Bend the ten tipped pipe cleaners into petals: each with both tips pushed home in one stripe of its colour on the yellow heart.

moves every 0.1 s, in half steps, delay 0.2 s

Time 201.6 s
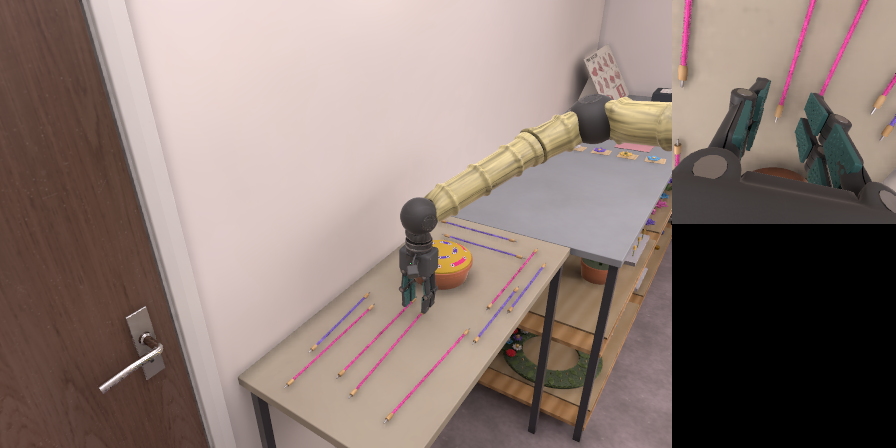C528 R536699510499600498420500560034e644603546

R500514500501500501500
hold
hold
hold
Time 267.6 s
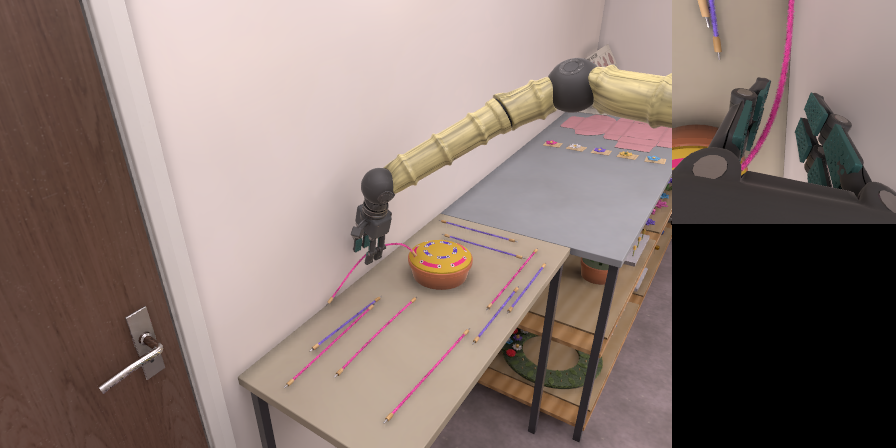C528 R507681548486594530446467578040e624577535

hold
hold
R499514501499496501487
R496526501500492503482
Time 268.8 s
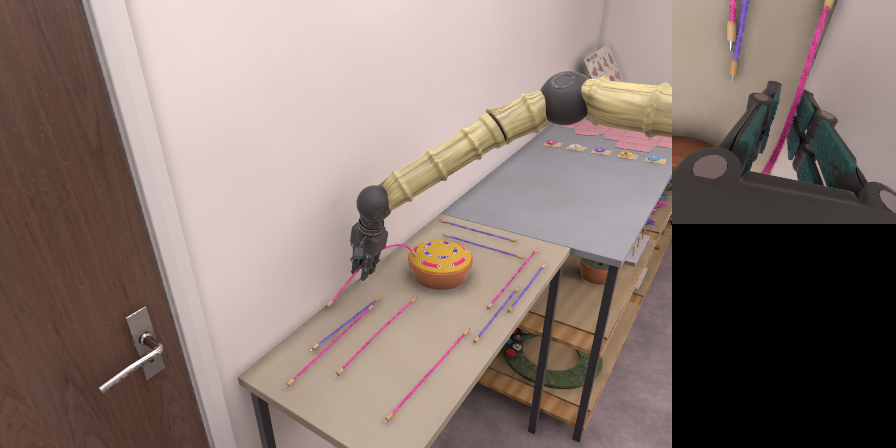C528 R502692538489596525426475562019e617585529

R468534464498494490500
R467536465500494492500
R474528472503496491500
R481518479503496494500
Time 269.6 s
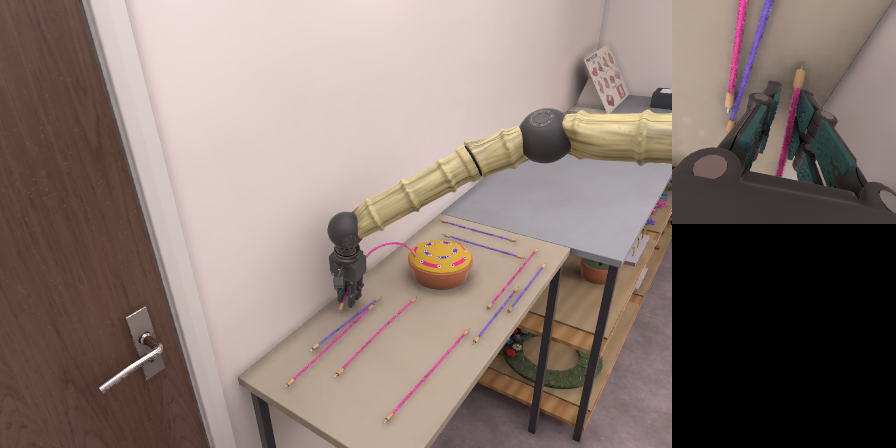C528 R493702528498597523420485558019e604597513

R493504493
R489510489500498500500
R490512487
R493506493501498499500
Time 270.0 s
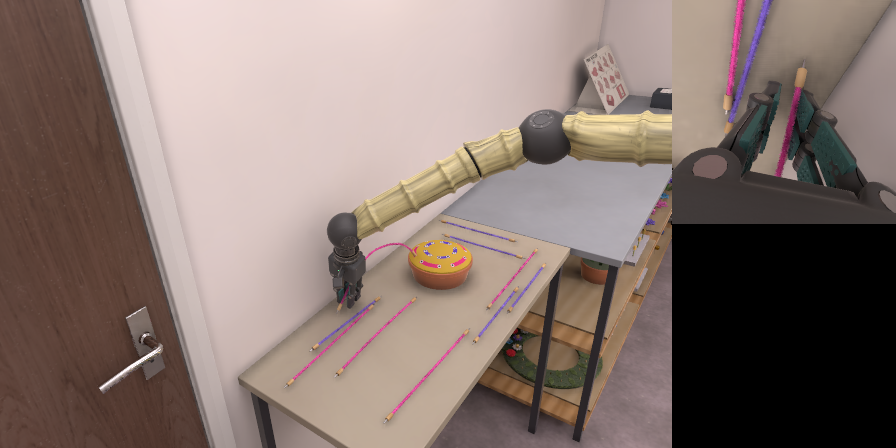C528 R492703526498597523419485557019e602598511

R497502497
hold
hold
R499500499500500500481
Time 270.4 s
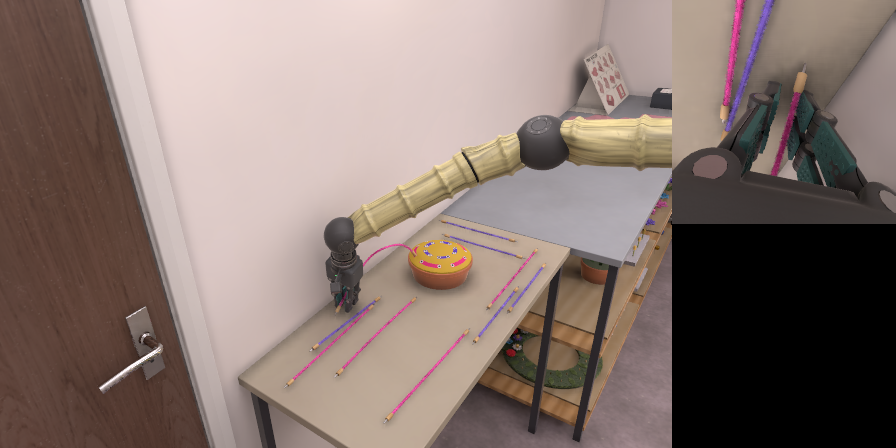C528 R491704526499597523419485556019e601599510

hold
hold
hold
hold
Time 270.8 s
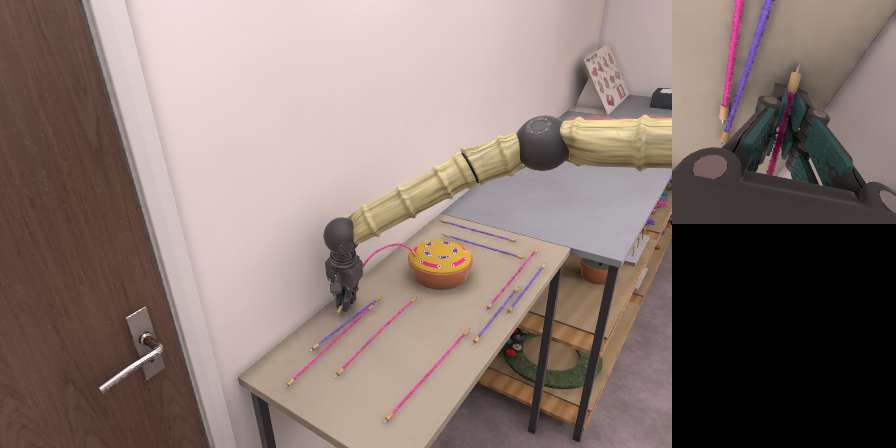C528 R490704525499597523419485556007e601600509

hold
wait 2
R501500499500500500510
R501500499500500500509
hold
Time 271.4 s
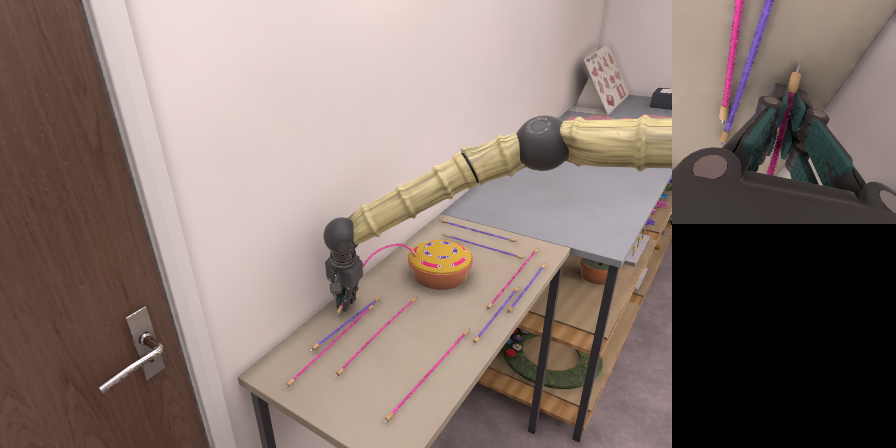C528 R491704525499597523419485556013e601600509

hold
R499500499
R497500494499502501500
R494500492
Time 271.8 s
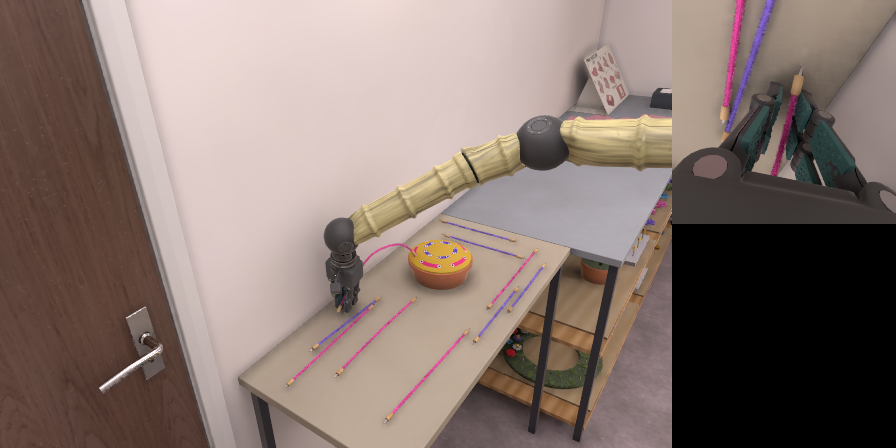C528 R491705525499597523419485556015e601600509

R496500493
R497500494
hold
hold
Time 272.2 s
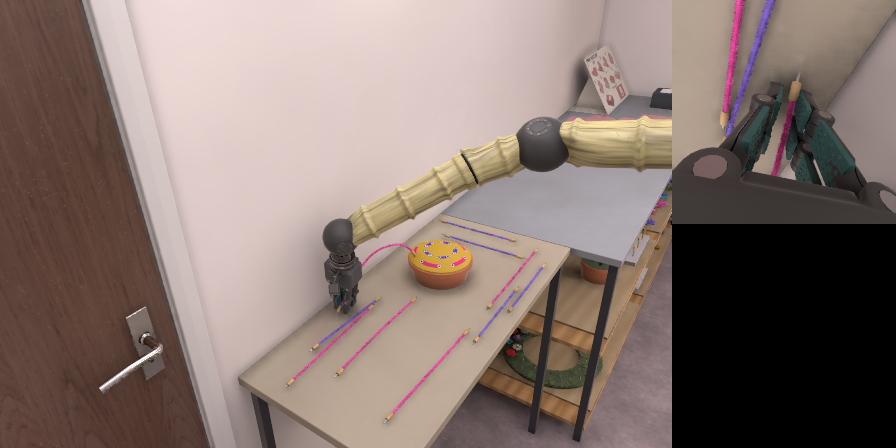C528 R490705524498597523419485557015e601600508

R500500500500502500485
hold
hold
hold
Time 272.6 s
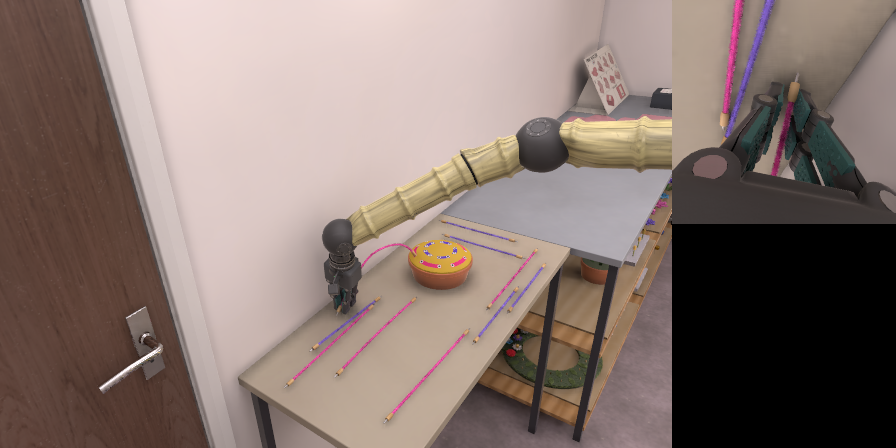C528 R489705524498597523420485558007e600600508

hold
hold
R501474499499502501500
R503448500499508504500
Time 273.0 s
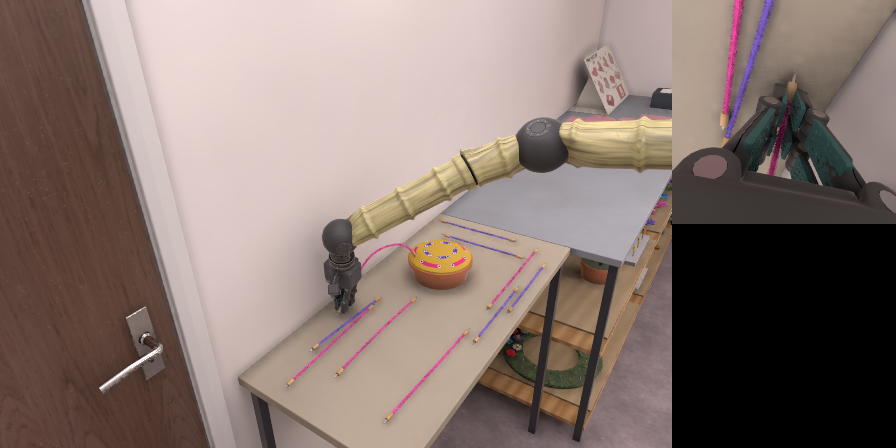C528 R489705524498597523420485558006e600600508

R506434500496518507500
R508436497492530509500
R513442498487544513500
R521450501483556514500
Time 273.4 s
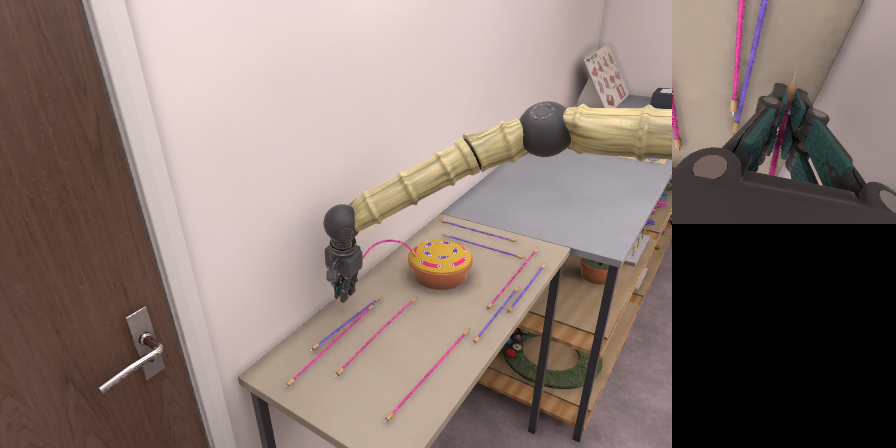C528 R491692523496598520429483569006e604591515

R531454508480562517500
R538460515479566516500
R544464524478566514500
R547468526476566513500
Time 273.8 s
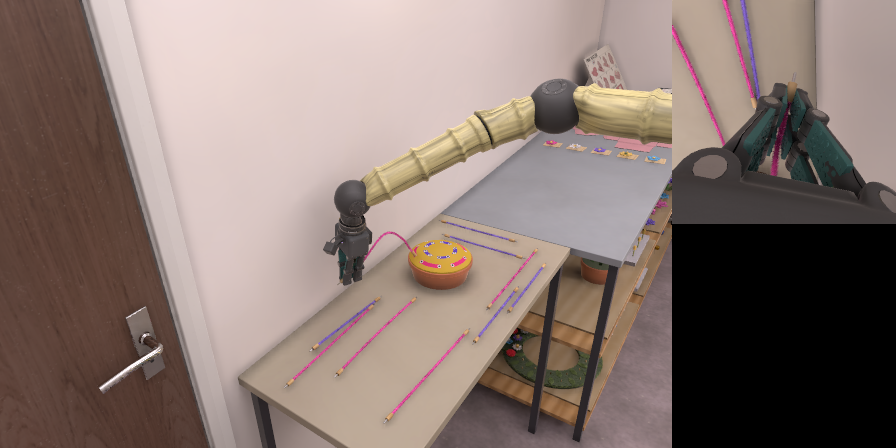C528 R498681526490599509476489597006e615583526

R544468526475564512500
R543470525475562509500
R541472526475562506500
R538470526473564505500
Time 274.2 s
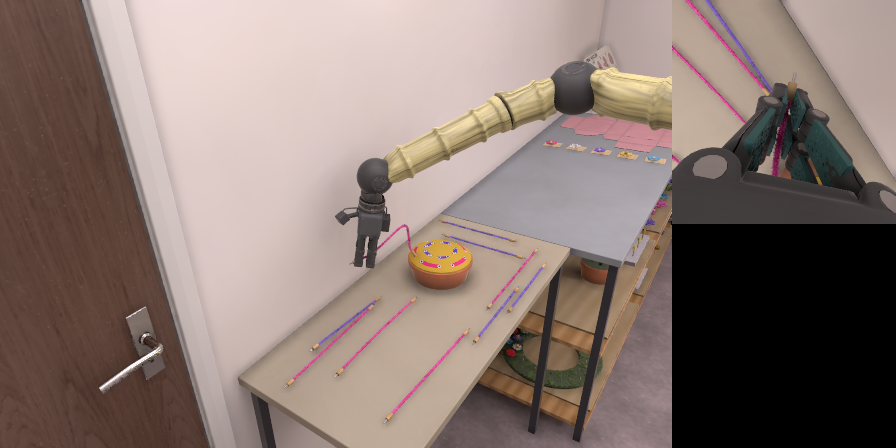C528 R508674531482598497525507597006e629578538

R537470528470564502500
R537470531469564500500
R536474532470564499500
R534476534469564498500
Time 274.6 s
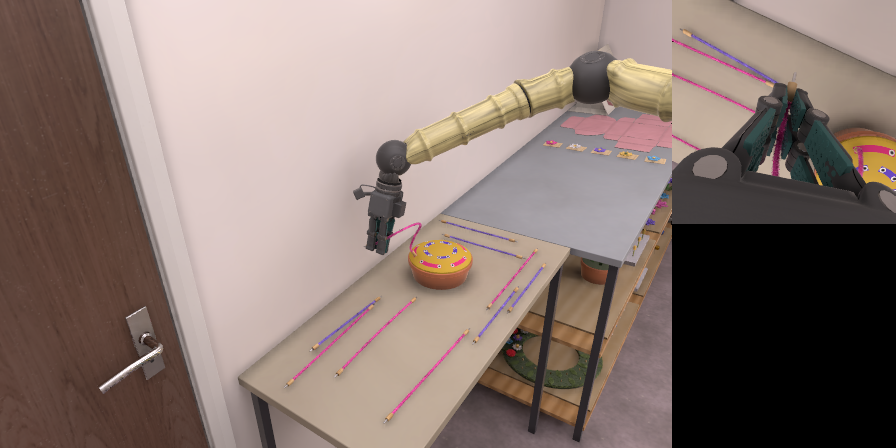C528 R515668537477596487563525574006e643576547

R531480534467560496500
R529482534469556495500
R529486536467558490500
R530486538465560490500
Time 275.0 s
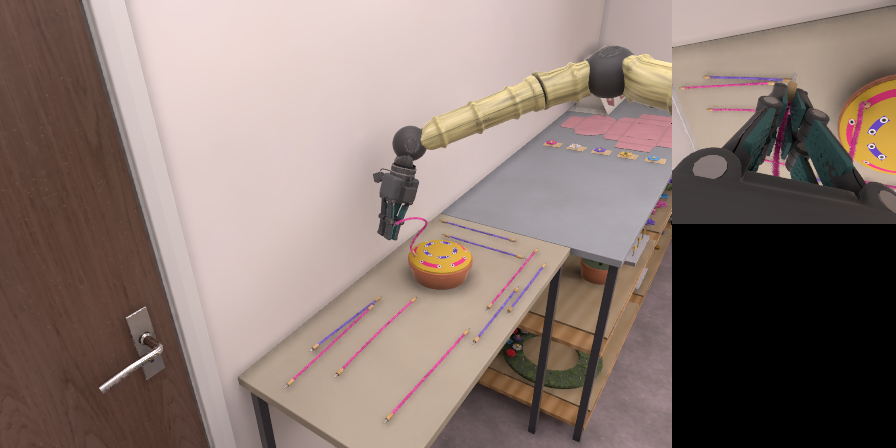C528 R523664544471593477589535530006e654576552

R532490542463560489500
R532492545463558486500
R530496549462556485500
R530500549462556482500
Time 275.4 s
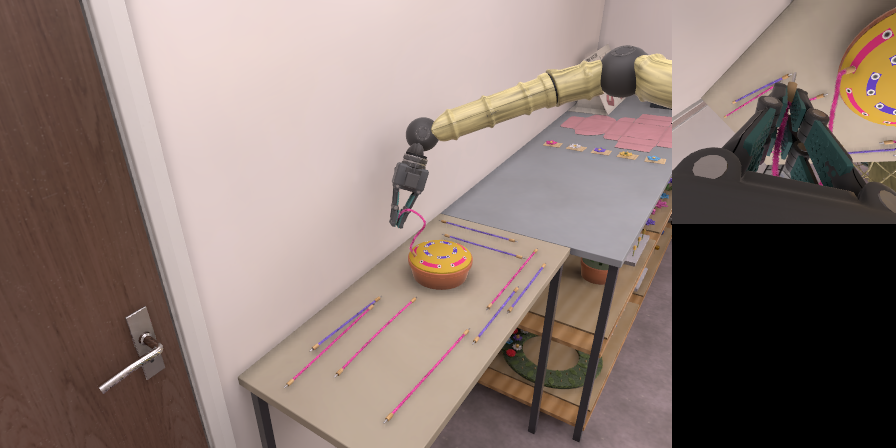C528 R530661555464587465592526471006e664578556

R530502549462552482500
R530506549463550481500
R530510549462550479500
R527514549460550478500
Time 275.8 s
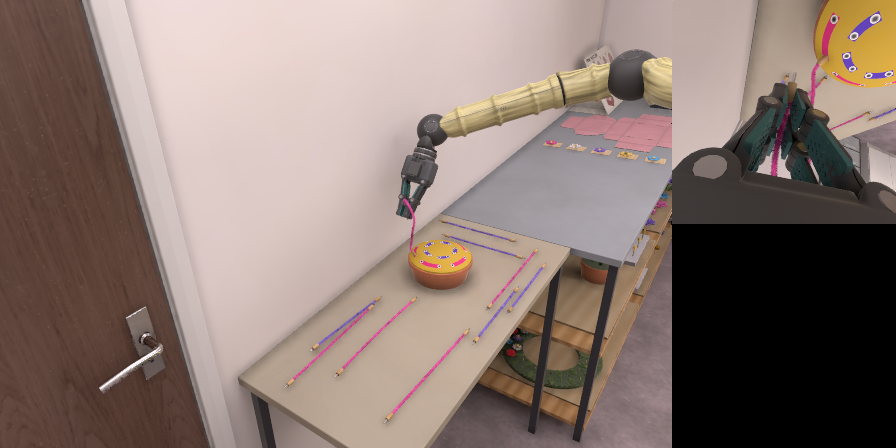C528 R537662565460581456577503436006e670581558

R523520545459548476500
R517528534460546475500e506542500
R504540516467536479500e500560497
R493552499476526485500e493564493
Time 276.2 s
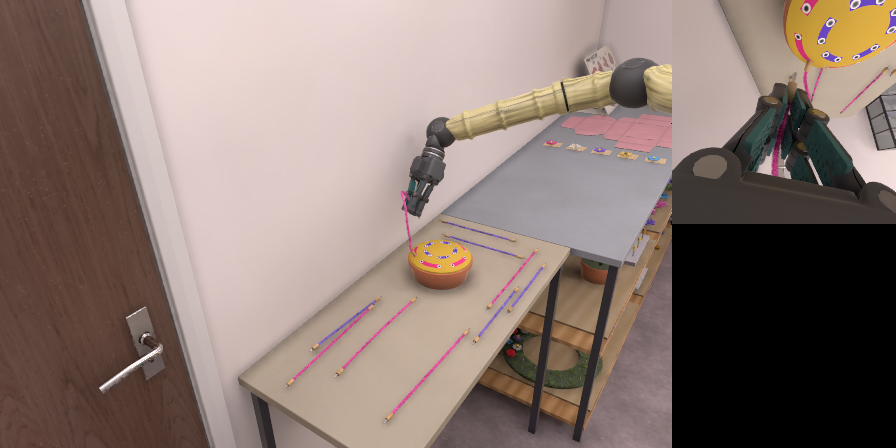C528 R542666575456573447546468417006e672588559

R483558483484518490500e487556490
R481552476493510496500e486542492
R486538478
R490524485
